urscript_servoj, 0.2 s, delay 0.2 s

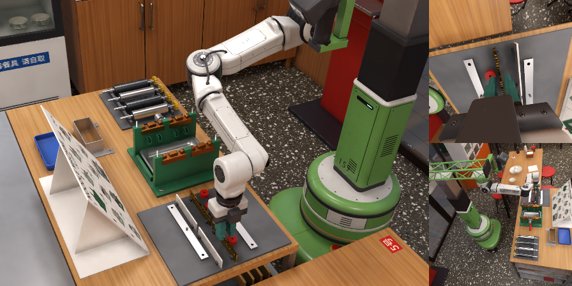R joints 3 78 -104 93 77 -77 3, 775 343 879, 0 0 -100, 100 1 0, 20. Torso joints 471. Base. Camera 1322 1177 1953, -40 -68 -61, -88 46 6
servoj([0.0491, 1.3653, -1.8214, 1.6275, 1.3441, -1.3366, 0.0523])
rq_move(201)
set_torso([0.471])
set_base([0.000, 0.000, 0.0000])

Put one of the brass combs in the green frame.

servoj([0.0417, 1.3340, -1.8387, 1.5981, 1.3188, -1.3168, 0.0334])
set_base([0.000, 0.000, -0.0001])
